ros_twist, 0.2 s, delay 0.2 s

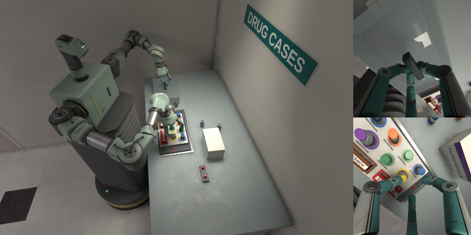R 476 7 118, 22 11 -97, 69 -72 8, 49, tips 0 -32 147, 28 16 146, -28 16 147. L 289 410 90, 11 -8 -99, 92 39 7, 12, tips 0 20 147, 7 -9 143, -8 -9 143. Base. Camera 689 -615 947, -20 64 -74, 97 25 -4

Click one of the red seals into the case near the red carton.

right_twist: {linear: {x: 0.062, y: -0.058, z: -0.002}, angular: {x: 0.25, y: 0.10, z: -0.66}}
right_gripper: {position: 0.049}
right_thumb: {thumb_x: 0.000, thumb_y: 0.000, thumb_z: 0.000}
right_index: {index_x: 0.000, index_y: 0.000, index_z: 0.000}
right_middle: {middle_x: 0.000, middle_y: 0.000, middle_z: 0.000}
left_twist: {linear: {x: 0.039, y: -0.100, z: 0.180}, angular: {x: 0.00, y: 0.00, z: 0.00}}
left_gripper: {position: 0.001}
left_thumb: {thumb_x: 0.000, thumb_y: 0.000, thumb_z: 0.000}
left_index: {index_x: 0.006, index_y: -0.002, index_z: 0.005}
left_middle: {middle_x: -0.008, middle_y: -0.003, middle_z: 0.006}
cmd_vel: {linear: {x: 0.000, y: 0.000}, angular: {z: 0.00}}
